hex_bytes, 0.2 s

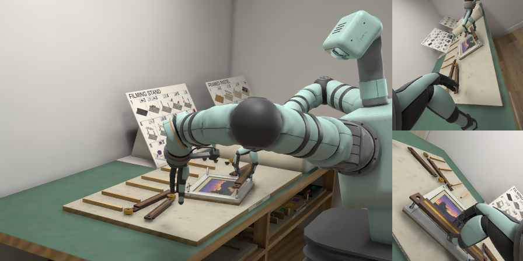R 169 478 1658, -1 100 0, -94 -1 35, 16, tips 13 26 104, 17 53 105, 3 55 104. L -26 429 1293, 0 100 0, 17 0 -98, 72, tips 12 3 105, 18 -82 106, 3 -82 105. Base. Camera 560, 1 20 98, 100 -4 0

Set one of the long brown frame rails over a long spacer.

7F47F881F8138247E4FD48008008008008008008008008008008008008008008001C3800800800800800800800800800800800800
